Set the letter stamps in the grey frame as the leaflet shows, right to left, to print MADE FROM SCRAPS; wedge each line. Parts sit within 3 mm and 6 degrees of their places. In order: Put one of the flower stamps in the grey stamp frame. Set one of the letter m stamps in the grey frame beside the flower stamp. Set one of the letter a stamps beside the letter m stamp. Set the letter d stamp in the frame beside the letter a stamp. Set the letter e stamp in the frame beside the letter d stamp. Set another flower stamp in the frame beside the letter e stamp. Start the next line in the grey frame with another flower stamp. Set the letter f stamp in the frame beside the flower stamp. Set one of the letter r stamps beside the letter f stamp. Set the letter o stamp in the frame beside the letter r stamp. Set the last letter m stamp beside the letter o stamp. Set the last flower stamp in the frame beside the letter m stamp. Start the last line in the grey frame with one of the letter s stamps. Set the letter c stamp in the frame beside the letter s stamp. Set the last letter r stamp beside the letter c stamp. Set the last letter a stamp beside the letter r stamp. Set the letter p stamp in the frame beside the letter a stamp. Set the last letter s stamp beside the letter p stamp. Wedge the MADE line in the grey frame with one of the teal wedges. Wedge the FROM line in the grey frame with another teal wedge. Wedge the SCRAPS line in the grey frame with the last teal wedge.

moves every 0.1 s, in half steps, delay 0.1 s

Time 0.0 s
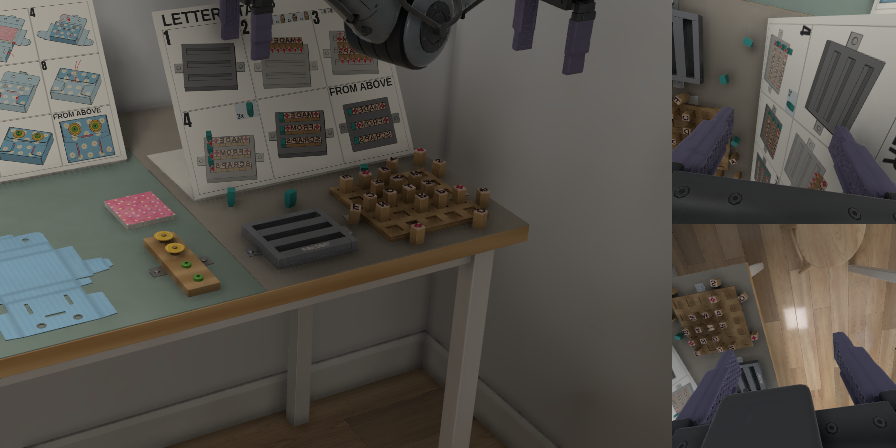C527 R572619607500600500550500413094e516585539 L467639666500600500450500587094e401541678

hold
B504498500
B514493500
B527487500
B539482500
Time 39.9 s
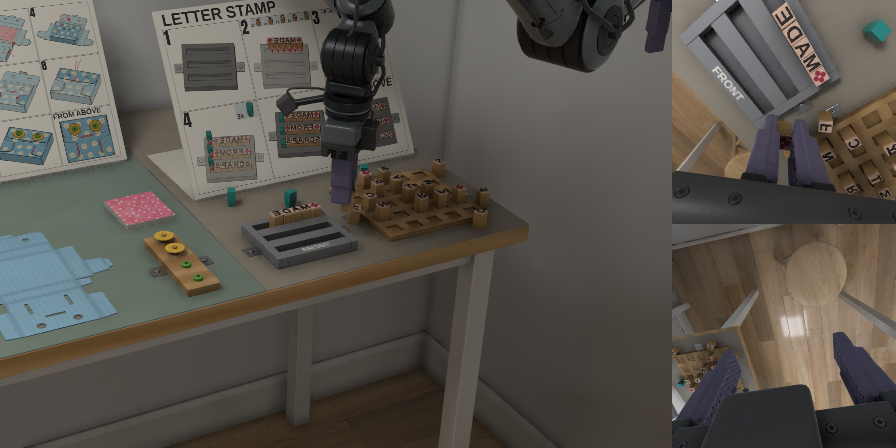C527 R619619611500600500550500413094e563585543 L504679617500600500519500598015e457580669

L402502495500428500500
L418504496500436500500e437466504
L444508499500452500500
L466510501500468500500
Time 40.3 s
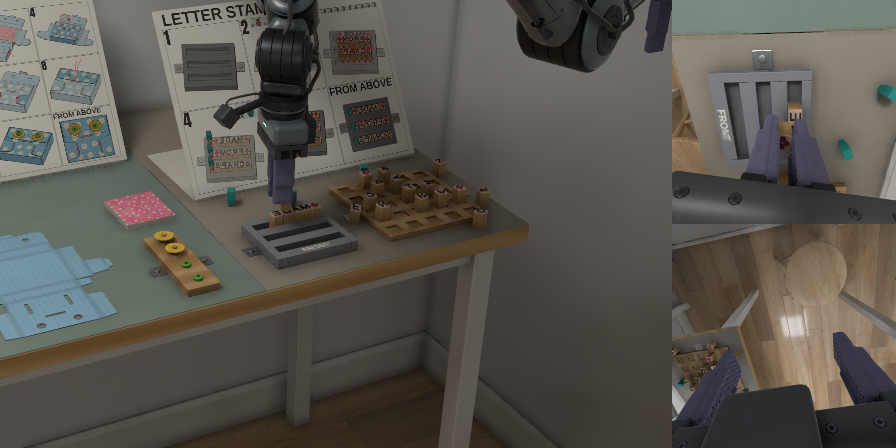C527 R619619611500600500550500413094e563585543 L482679615500600500464499593015e439573670

L482508498498484500500
hold
hold
hold
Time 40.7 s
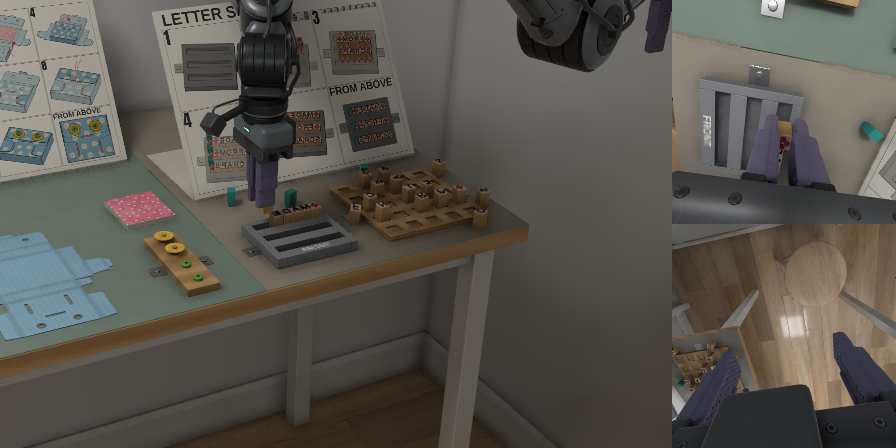C527 R619619611500600500550500413094e563585543 L477680615500600500450500587015e435571670

L500512500
L500524500
L500528500
L502524500
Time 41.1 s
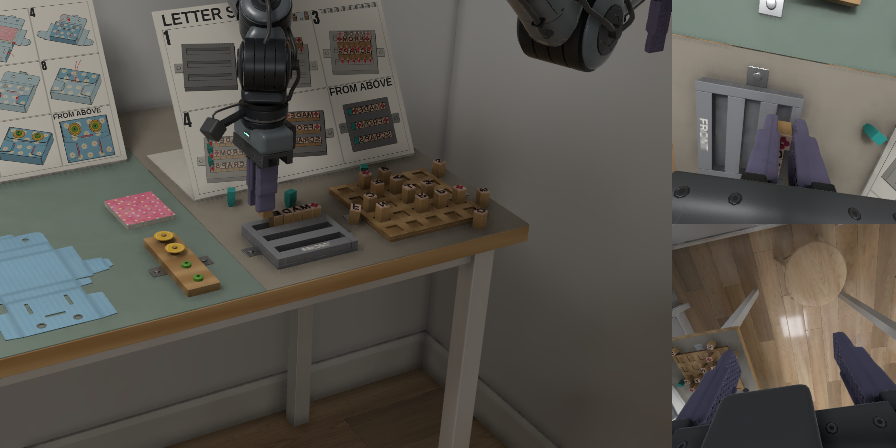C527 R619619611500600500550500413094e563585543 L477683615500600500450500587015e435572669

L502520500
L500518500
L500514500
L502512500
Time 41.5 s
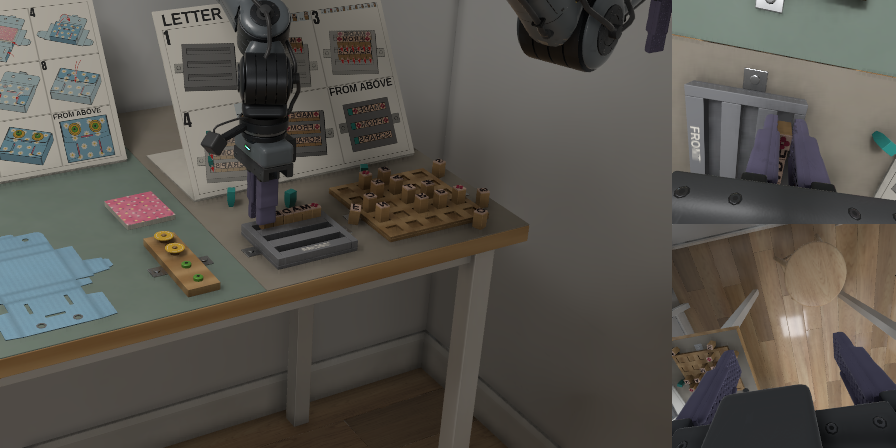C527 R619619611500600500550500413094e563585543 L477688616500600500450500587015e436575668

hold
L500502500
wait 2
L500502500500500500510
L500502500500500500509
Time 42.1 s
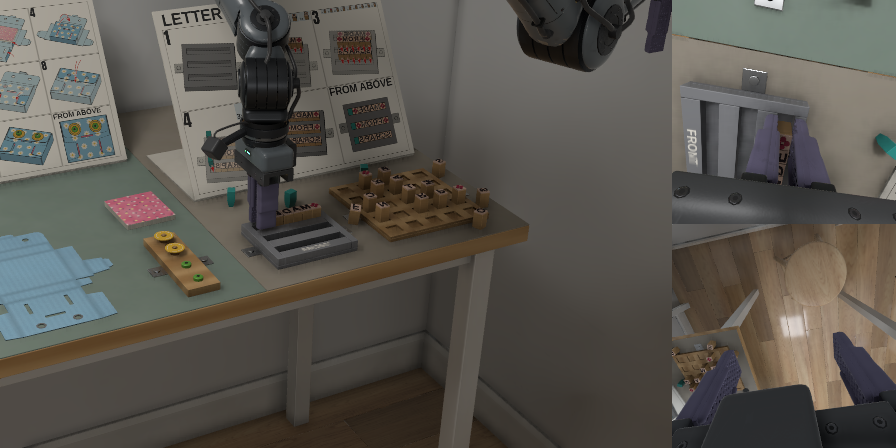C527 R619619611500600500550500413094e563585543 L478689616500600500450500587015e436576668

hold
hold
L500490500
L500474500
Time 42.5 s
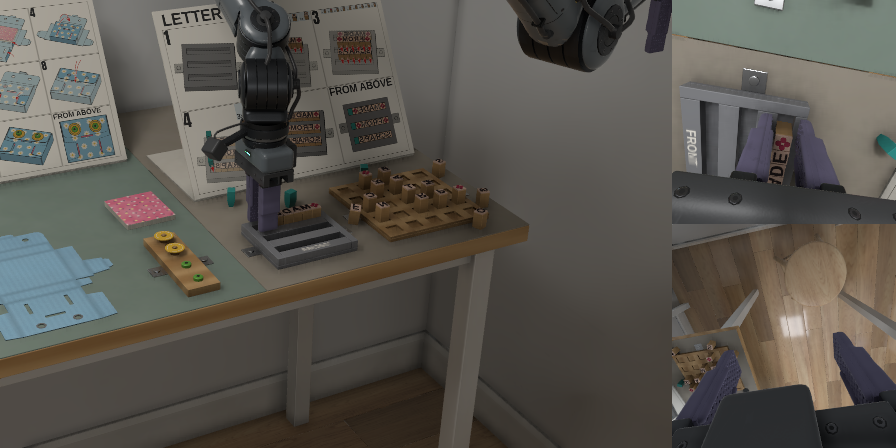C527 R619619611500600500550500413094e563585543 L478689616500600500450500587024e436576668

L506466505
L517470508
L539480516
L562488524
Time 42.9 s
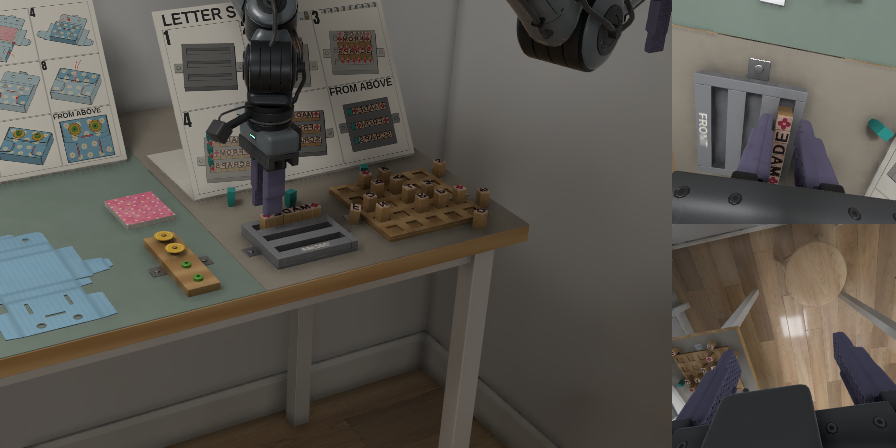C527 R619619611500600500550500413094e563585543 L480683617500600500450500587024e436573669

L583494534e554518503
L601498542e568522502
L612500547e573524497
L612500545e575522493
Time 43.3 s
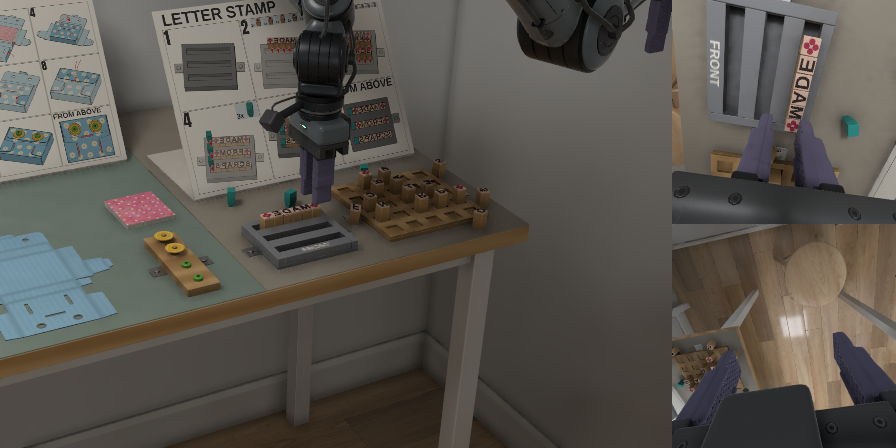C527 R619619611500600500550500413094e563586543 L500682625500600500450500587024e447577670

L612500545e577518491
L614500547e579516489
L614500547e582512486
L612498547e584508482
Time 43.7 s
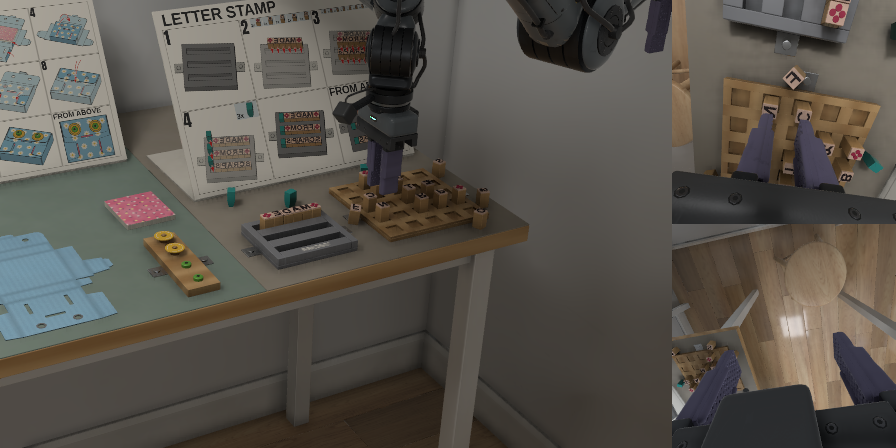C527 R619619611500600500550500413094e563585543 L526682636500600500450500587024e464581668

L605500542e580504479
L591504537e572502479
L568508528e556500481
L546510520
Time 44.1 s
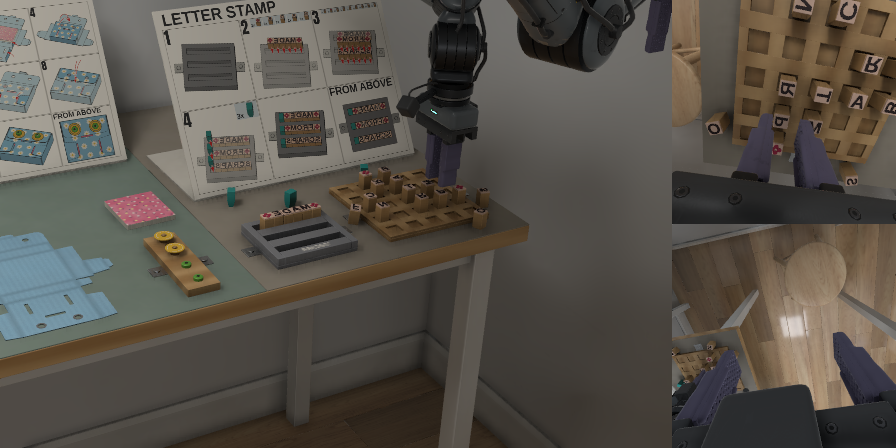C527 R619619611500600500550500413094e563585543 L547682644500600499450500587024e481582664

L525510510
L510506503
hold
hold
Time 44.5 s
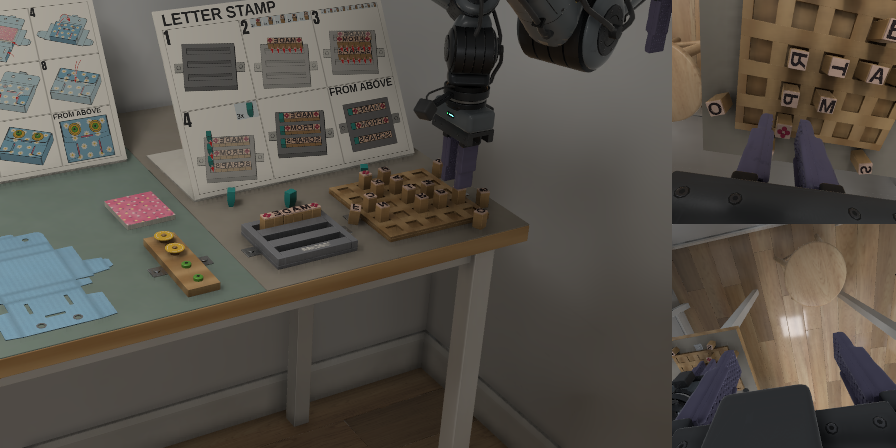C527 R619619611500600500550500413094e563585543 L552684646500600500450500587024e487582661

hold
L500508502
L500516502
L500522500
L500524498500500500484
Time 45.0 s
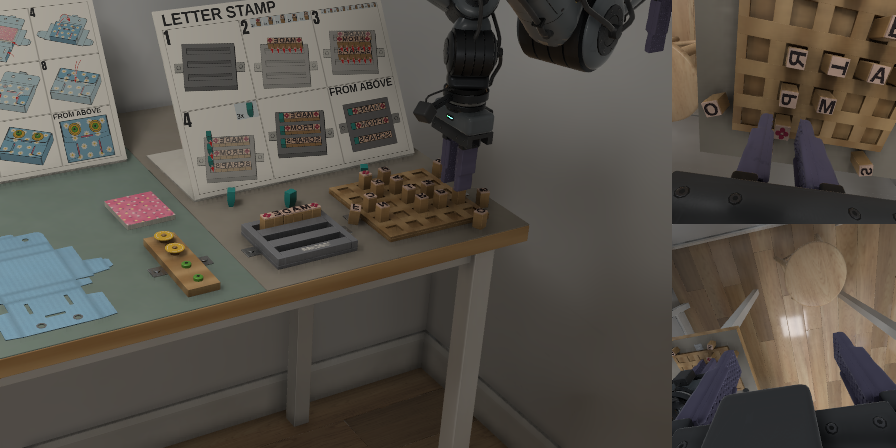C527 R619619611500600500550500413094e563585543 L552686647500600500450500587024e488583660

L500516500
L500506500
hold
hold
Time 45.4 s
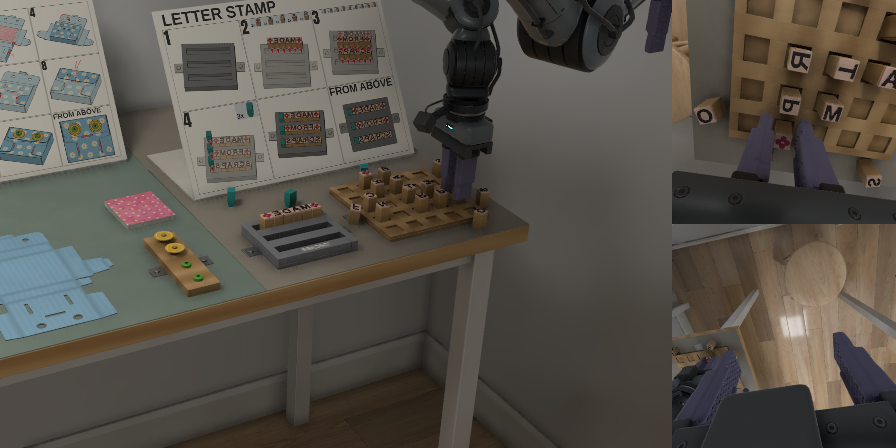C527 R619619611500600500550500413094e563585543 L552689647500600500450500587024e489584659

hold
L500498502
L500488500
L498476500
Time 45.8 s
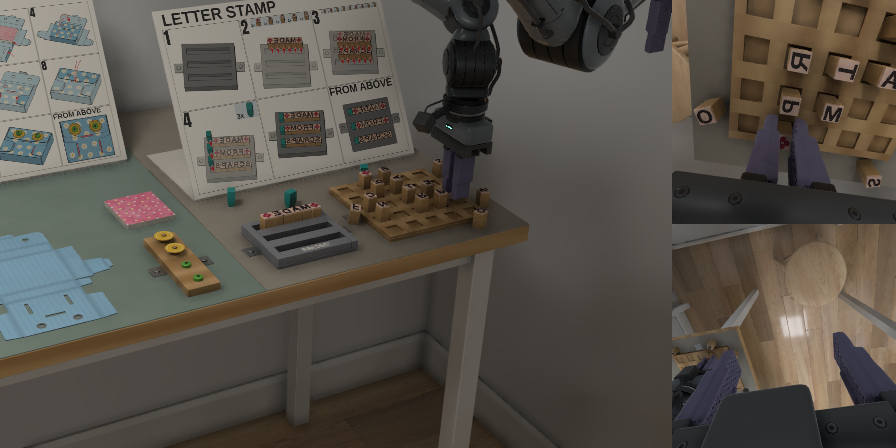C527 R619619611500600500550500413094e563585543 L552689647500600500450500587015e488584659

L496464500
L490458495
L471464483
L450476471
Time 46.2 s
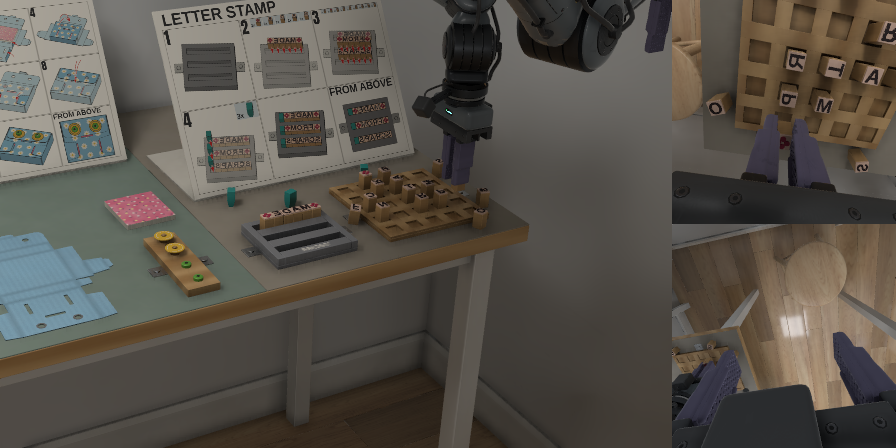C527 R619619611500600500550500413094e563585543 L551682646500600500450500587015e486582662

L426490459
L408498451e434498520
L397502446500500500500e430496517
L397500444e431498512
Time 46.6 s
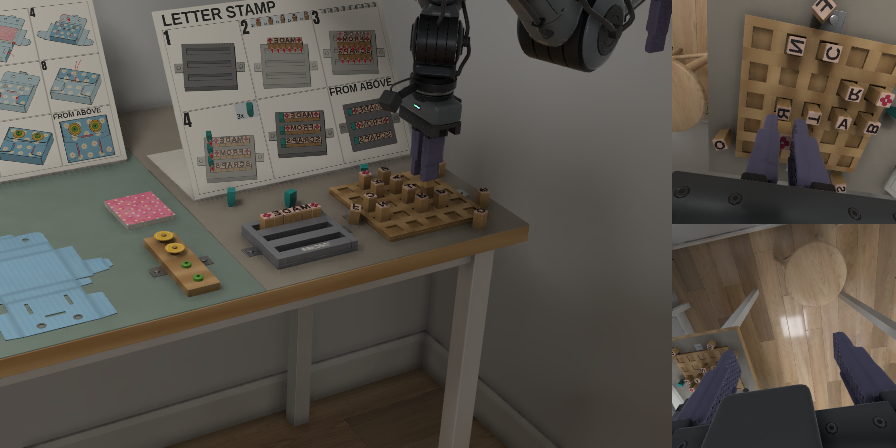C527 R619619611500600500550500413094e563585543 L536678638500600500450500587015e473581666

L395500442e433496508
L397502444
L408504449
L426506459
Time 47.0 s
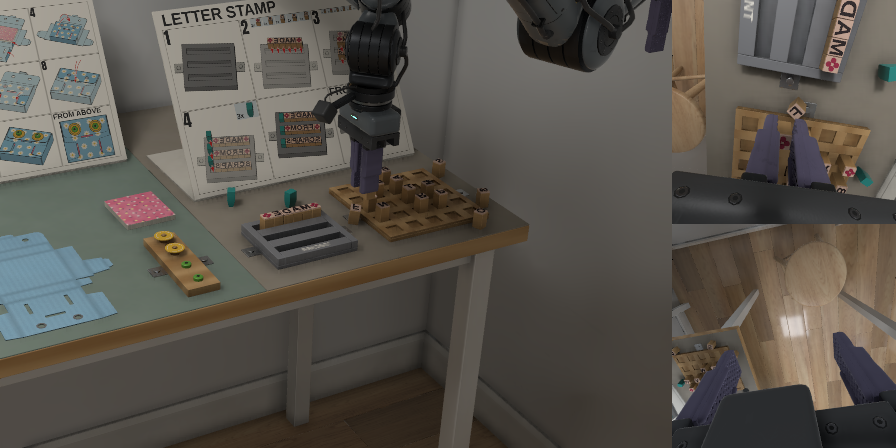C527 R619619611500600500550500413094e563585543 L512678625500600500450500587015e458580668

L449508471
L467510483
L485508493
L494502497
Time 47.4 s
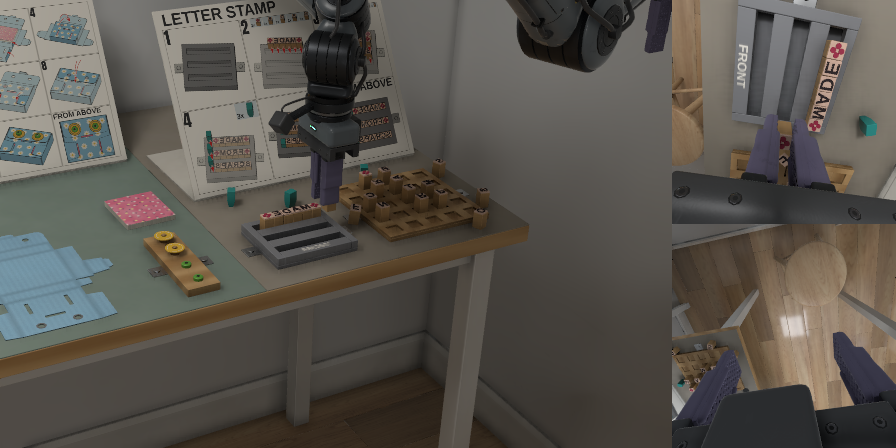C527 R619619611500600500550500413094e563585543 L500680618500600500450500587015e450580668

hold
hold
L502512502
L502524502
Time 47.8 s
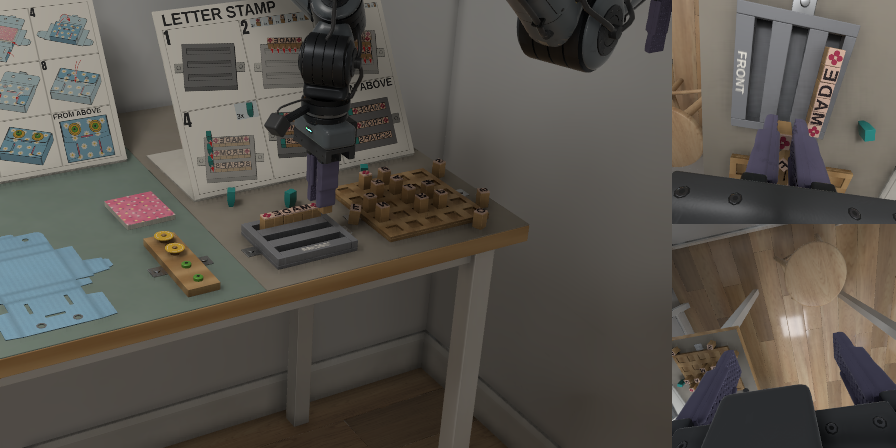C527 R619619611500600500550500413094e563585543 L499680618500600500450500587015e450580668

L502526500
L502524500
L502522500
L500518500
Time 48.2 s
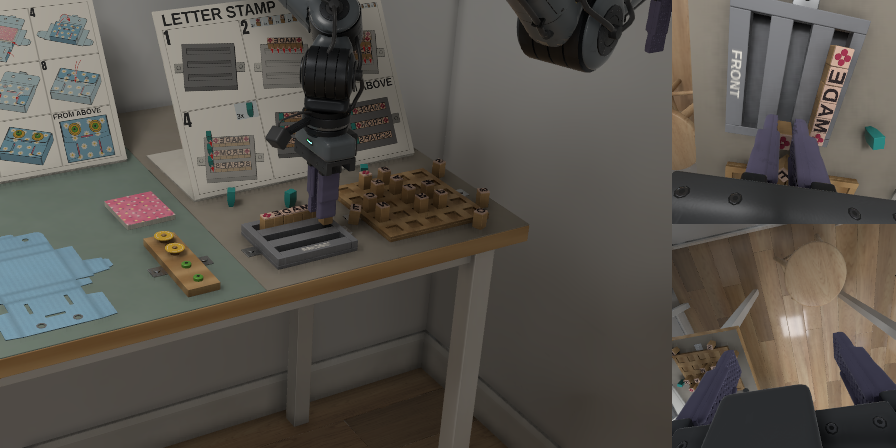C527 R619619611500600500550500413094e563585543 L499686618500600500450500587015e450582666

L500514500
L500512500
L500506500
hold
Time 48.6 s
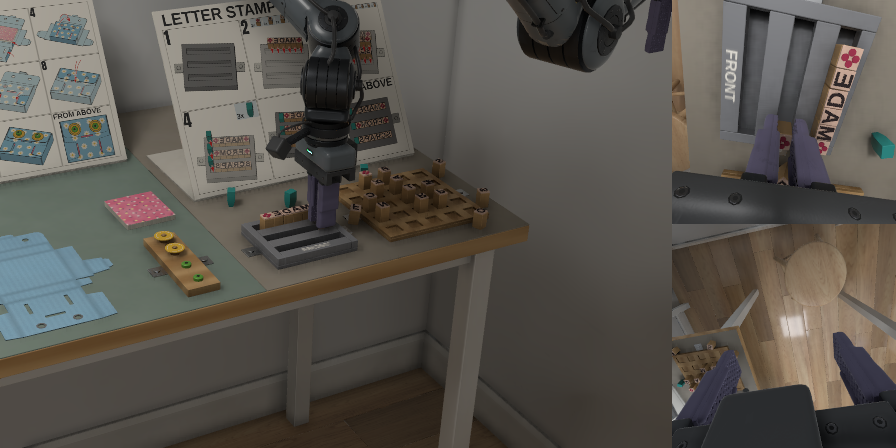C527 R619619611500600500550500413094e563585543 L500689618500600500450500587015e450584665

hold
L500502500500500500510
L500502500500500500509
hold
hold
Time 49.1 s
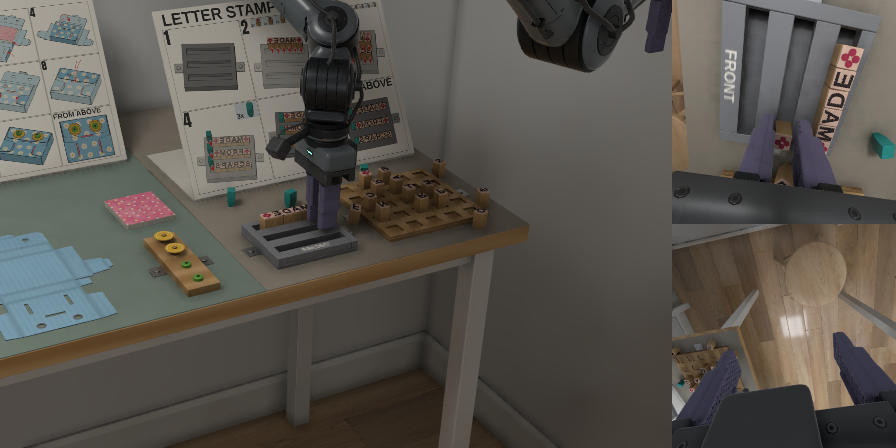C527 R619619611500600500550500413094e563585543 L499690618500600500450500587025e450584665

L502492500
L502474500
L504466502500504500500
L511472507500512500500e513486511
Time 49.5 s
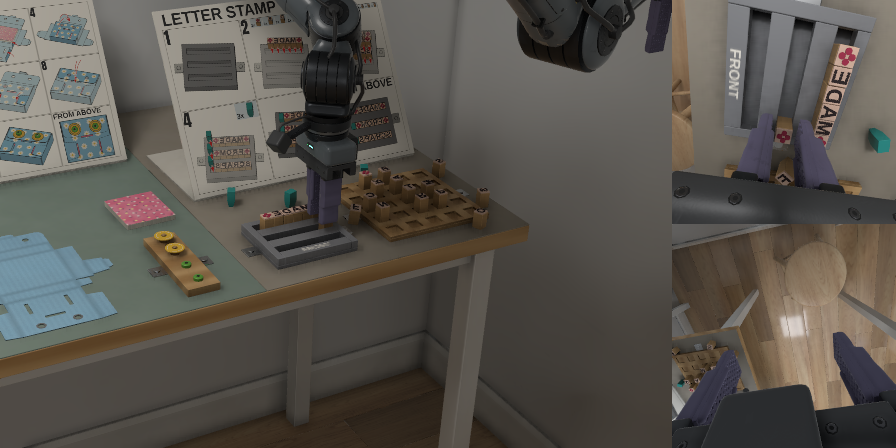C527 R619619611500600500550500413094e563585543 L500686618500600500451500587024e450583666

L525480516500526500500
L540486526500542500500
L545494530500552500500
L549502531500554500500
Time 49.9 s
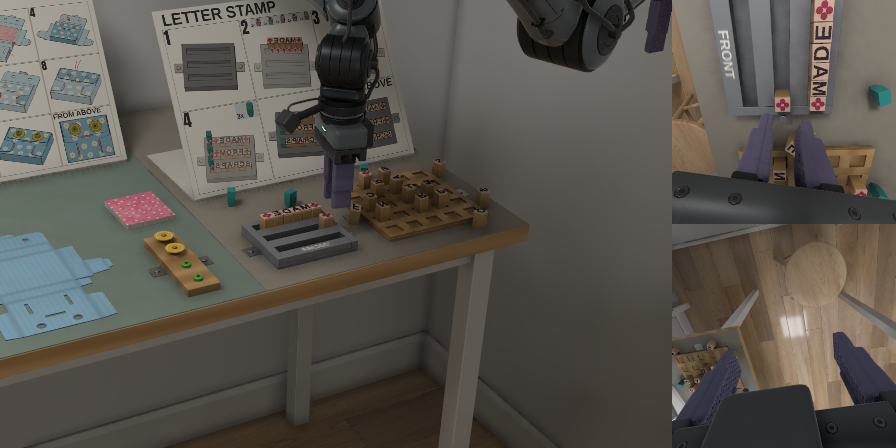C527 R619619611500600500550500413094e563585543 L506682622500600500474500597024e454580668

L542508526500548500500
L530512519500536500500
L517510512500520500500
hold
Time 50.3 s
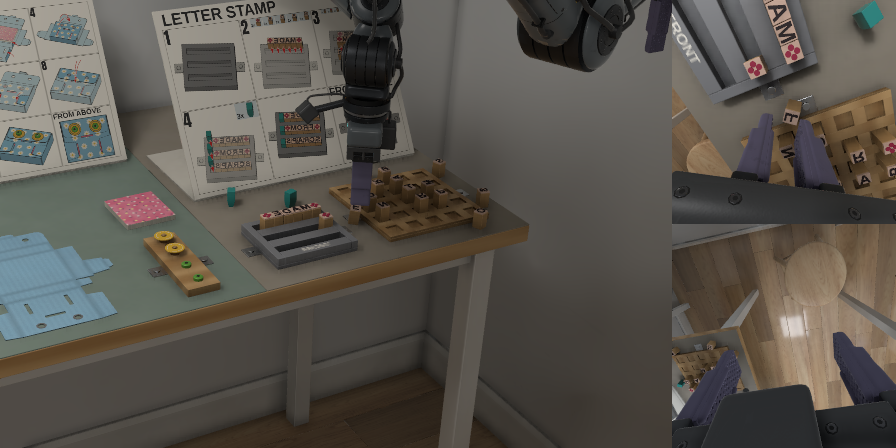C527 R619619611500600500550500413094e563585543 L514684628500600500506500600024e460580669

hold
L498500500502500500500
hold
hold
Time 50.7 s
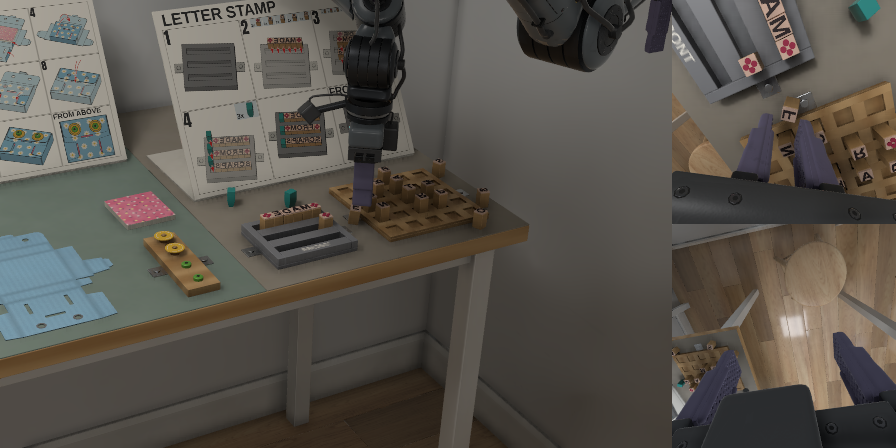C527 R619619611500600500550500413094e563585543 L515684628500600500507499600024e461580669

L500506502517500512500
L499510506532498521500
L506514501523500514500
L500520504
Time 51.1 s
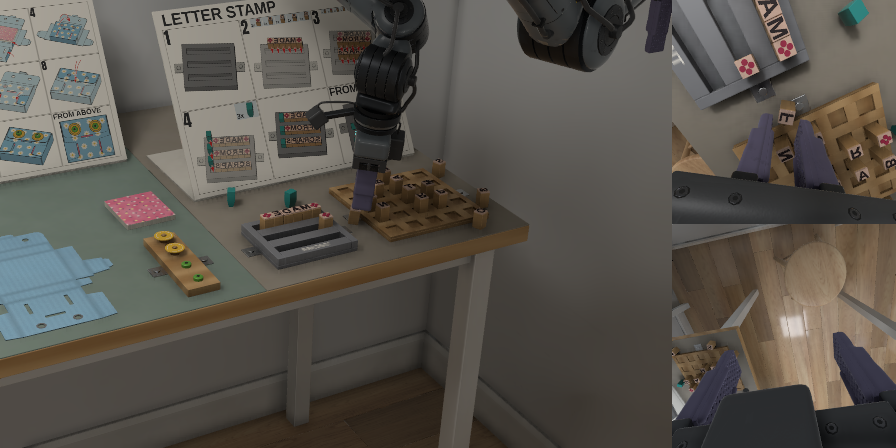C527 R619619610500600500550500413094e563585543 L515686628491598515508486599024e471586663

L495526508e506504497
L498526504500500500484
L500514502
L498504500
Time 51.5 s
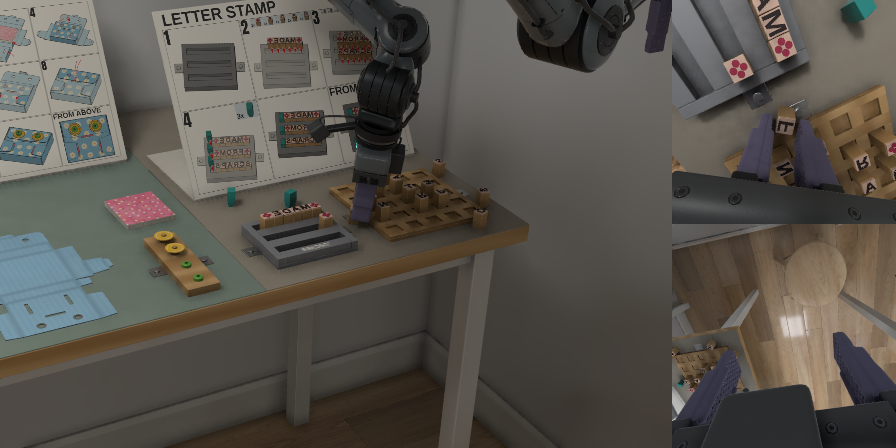C527 R619619611500600500550500413094e563585543 L514691629490598516508485599024e472586663

hold
hold
hold
L500498500
L500486500
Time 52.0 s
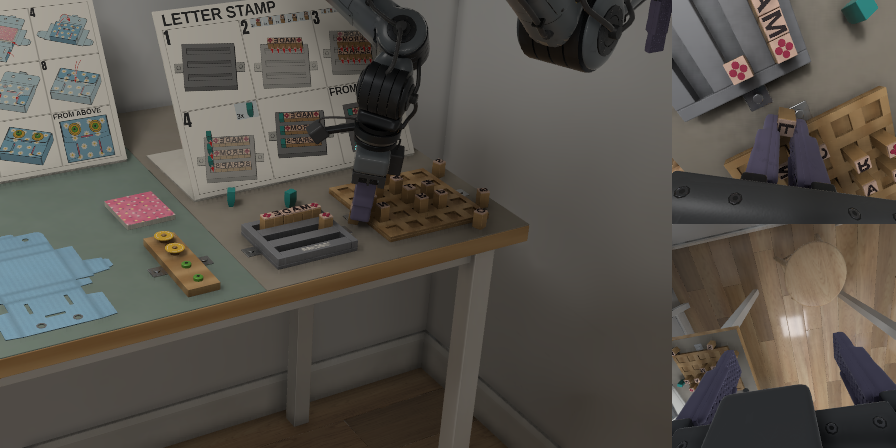C527 R619619611500600500550500413094e563585543 L514691629490598515508485599015e472587662

L502470500
L500456500496506498500
L498450498492514497500
L493460491484534497500
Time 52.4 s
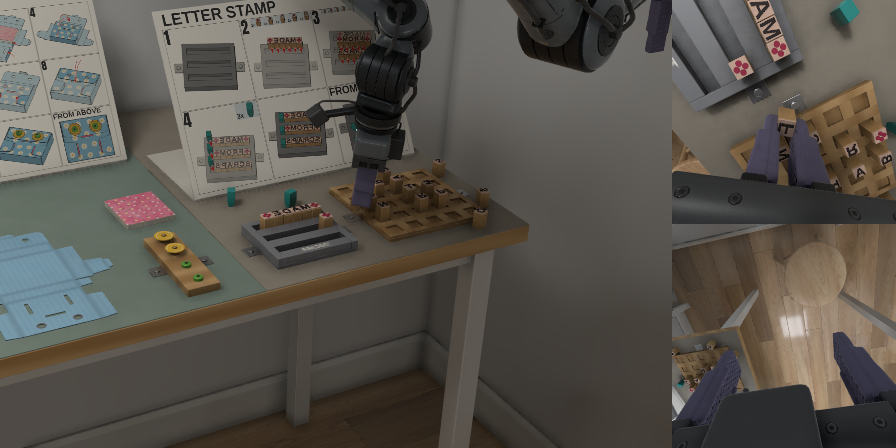C527 R619619611500600500550500413094e563585543 L514683629492599514511487599015e471584665

L491476487480554494500
L483490484480574494500
L478496480484588497500
L476498480490592497500e487476515
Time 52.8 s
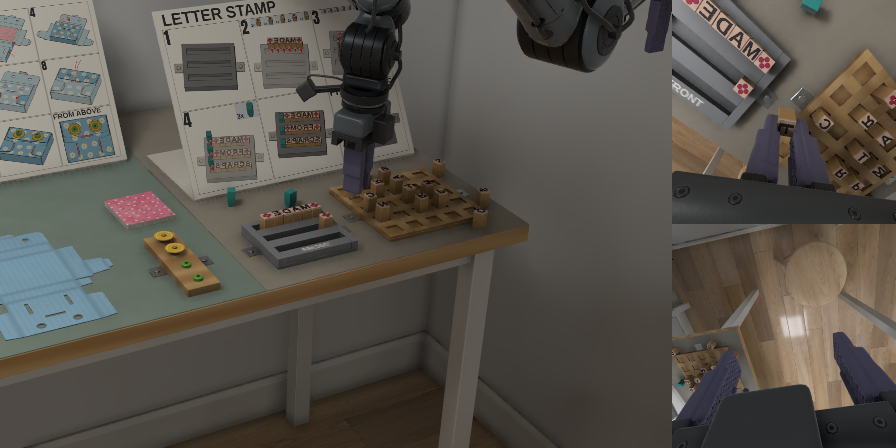C527 R619619611500600500550500413094e563585543 L511679626499600503555499584015e463578670

L474500481496594500500
L473500485500594500500
L473500483500594500500
L473500483500594500500
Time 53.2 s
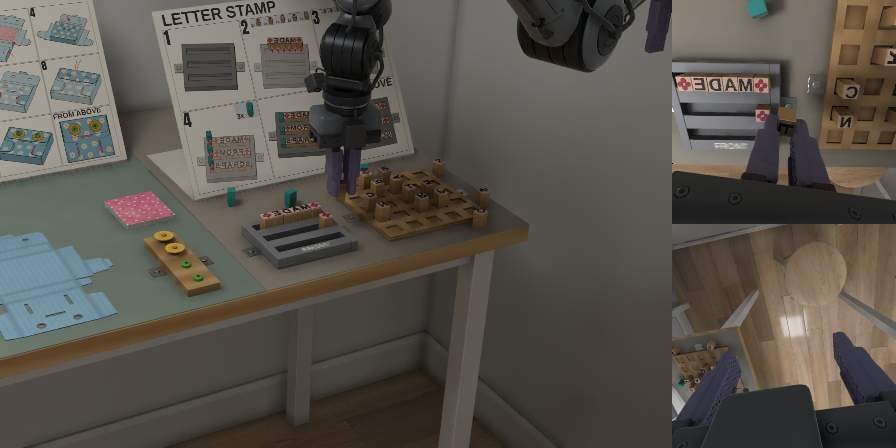C527 R619619611500600500550500413094e563585543 L505678621500600500599500517015e461574673

L473500483500592500500e503488506
L471500483500594500500e505488507
L473500483500594500500e506492505
L477504486500588500500e506494503
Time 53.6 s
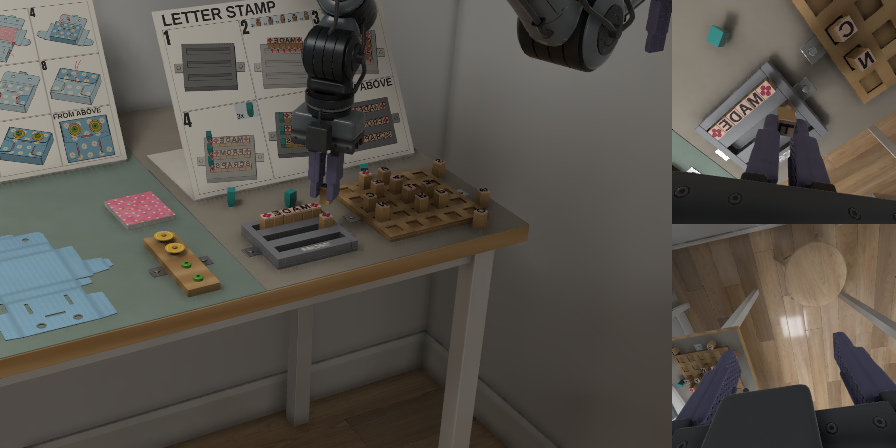C527 R619619611500600500550500413094e563585543 L499678618500600500590500455015e462572674

L481506488500578500500e506494503
L487508491500558500500
L491510493498538500500
L496506498498520500500
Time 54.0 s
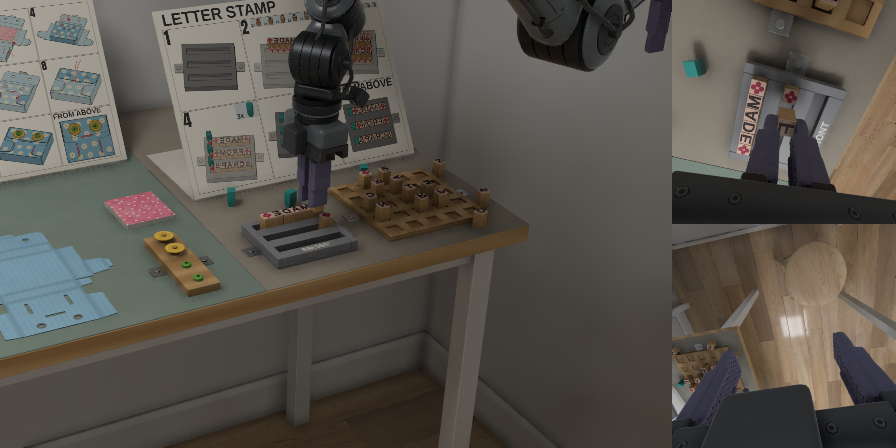C527 R619619611500600500550500413094e563585543 L496680616500600500555500417015e463571674

hold
L500500500
hold
L500502500
L500512500
L502522500
